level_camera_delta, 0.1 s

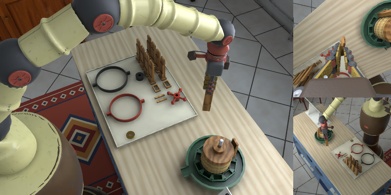R 192 930 715, -1 100 0, -14 0 -99, 8. Base. Camera 1163, -4 81 59, 100 5 0

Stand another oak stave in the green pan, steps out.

R549489456499469499492 B500500500
